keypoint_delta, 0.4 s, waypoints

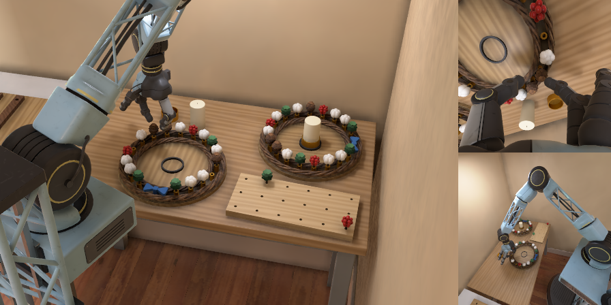R -214 1162 1562, 0 100 0, -74 0 67, 39, tips 0 -33 176, 30 117 163, 0 30 178, -30 114 165. Base. Camera 1271, 1 64 77, 100 -1 0

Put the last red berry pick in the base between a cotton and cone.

R635487407495499503502499497t500500500i500507495m500500500r500510491 B500500500
